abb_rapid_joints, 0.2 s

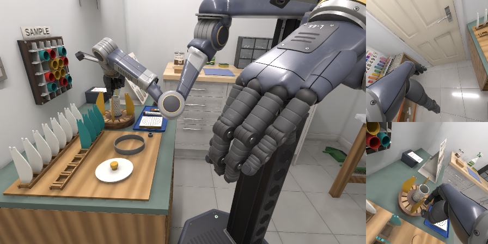R joints -16 43 50 94 -71 -97 61, 421 -451 184, 9 -8 -99, -43 -90 3, 6, tips 15 32 124, 15 62 125, 7 43 74, -10 40 66, -21 39 60. L joints 86 79 -49 127 83 -99 33, 361 312 358, 0 0 -100, -100 0 0, 96, tips 15 12 123, 21 -106 124, 4 -106 125, -13 -107 122, -28 -104 102. Torso joints 652. Base. Camera 537 449 485, -43 -79 -44, -89 46 5
T_ROB_R: MoveAbsJ [-16.4,43.3,50.2,93.9,-71.3,-96.9,61.1], vmax, fine, tool0;
T_ROB_R: g_MoveTo 6.0;
T_ROB_R: Set_thumb [15.2,31.5,124.1];
T_ROB_R: Set_index [15.3,61.8,125.4];
T_ROB_R: Set_middle [6.6,43.3,74.0];
T_ROB_R: Set_ring [-10.1,40.0,66.3];
T_ROB_R: Set_little [-21.2,38.9,59.8];
T_ROB_L: MoveAbsJ [86.3,79.4,-49.2,127.0,83.3,-98.8,32.7], vmax, fine, tool0;
T_ROB_L: g_MoveTo 96.0;
T_ROB_L: Set_thumb [15.1,12.0,123.1];
T_ROB_L: Set_index [21.1,-105.7,124.2];
T_ROB_L: Set_middle [4.0,-106.2,125.3];
T_ROB_L: Set_ring [-12.5,-106.9,121.5];
T_ROB_L: Set_little [-28.1,-104.4,102.2];
Set_torso [651.6];
Set_base [0.0,0.0,0.0];

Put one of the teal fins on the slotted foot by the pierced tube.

T_ROB_R: MoveAbsJ [-17.2,45.5,50.1,83.6,-72.3,-98.3,69.7], vmax, fine, tool0;
T_ROB_R: g_MoveTo 6.3;
T_ROB_R: Set_thumb [15.2,31.1,124.1];
T_ROB_R: Set_index [15.3,61.6,125.4];
T_ROB_R: Set_middle [6.1,43.3,74.0];
T_ROB_R: Set_ring [-10.2,40.0,66.2];
T_ROB_R: Set_little [-21.0,39.3,59.6];
Set_base [-0.1,-0.1,0.0];
